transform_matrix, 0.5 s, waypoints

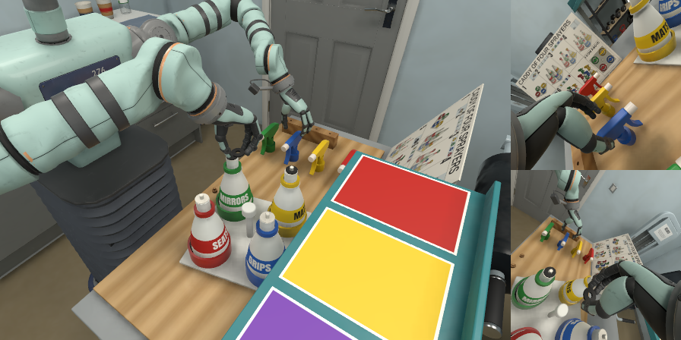R 505 39 267, -1 0 -100, 44 90 0, 20, tips 13 23 104, 20 56 105, 5 55 105. L 454 360 121, 0 0 -100, -100 0 0, 45, tips 12 -11 105, 20 -68 106, 6 -68 105. Base. Camera 792 -306 607, -44 61 -66, 82 57 -2
right matrix: -0.899 0.437 -0.009 0.505 0.437 0.899 0.001 0.039 0.008 -0.003 -1.000 0.267; gripper: 0.020; thumb: 0.013 0.023 0.104; index: 0.020 0.056 0.105; middle: 0.005 0.055 0.105
left matrix: 0.002 -1.000 -0.003 0.454 -1.000 -0.002 0.000 0.360 0.000 0.003 -1.000 0.121; gripper: 0.045; thumb: 0.012 -0.011 0.105; index: 0.020 -0.068 0.106; middle: 0.006 -0.068 0.105
base: 0.000 0.000 0.000

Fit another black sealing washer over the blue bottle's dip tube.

right matrix: -0.870 0.493 0.000 0.596 0.493 0.870 0.003 -0.005 0.001 0.002 -1.000 0.250; gripper: 0.016; thumb: 0.012 0.025 0.104; index: 0.020 0.055 0.106; middle: 0.005 0.054 0.106
left gripper: 0.044; index: 0.020 -0.067 0.106
